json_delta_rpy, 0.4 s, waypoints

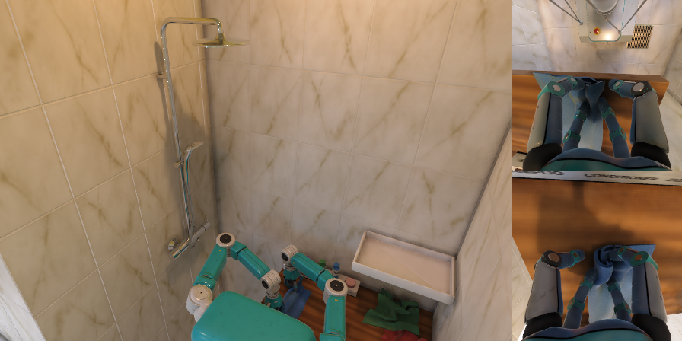R 488 26 26, 0 -13 -99, -70 -71 9, 44, tips 0 -32 123, 33 0 123, 0 25 127, -6 0 123. L 298 33 27, 1 -14 -99, -70 71 -11, 42, tips 0 32 123, 32 0 124, 0 -23 127, -9 0 124. Base. Camera -615 -357 1357, 77 42 -49, 47 -88 0

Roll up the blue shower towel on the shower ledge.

{"right": {"position": {"x": 2.8, "y": 24.2, "z": 2.0}, "rotation": {"roll": 1.8, "pitch": -0.4, "yaw": 0.0}, "grip": 0.21, "thumb": {"thumb_x": 0.0, "thumb_y": -0.9, "thumb_z": 0.4}, "index": {"index_x": -0.6, "index_y": 0.0, "index_z": 0.7}, "middle": {"middle_x": 0.0, "middle_y": -9.4, "middle_z": -2.0}, "ring": {"ring_x": 0.3, "ring_y": 0.0, "ring_z": -0.7}}, "left": {"position": {"x": 1.1, "y": 23.3, "z": 2.0}, "rotation": {"roll": 1.9, "pitch": 0.5, "yaw": 0.0}, "grip": 0.21, "thumb": {"thumb_x": 0.0, "thumb_y": 0.2, "thumb_z": 0.0}, "index": {"index_x": -0.4, "index_y": 0.0, "index_z": 0.0}, "middle": {"middle_x": 0.0, "middle_y": 9.7, "middle_z": -2.7}, "ring": {"ring_x": 4.4, "ring_y": 0.0, "ring_z": -2.0}}}
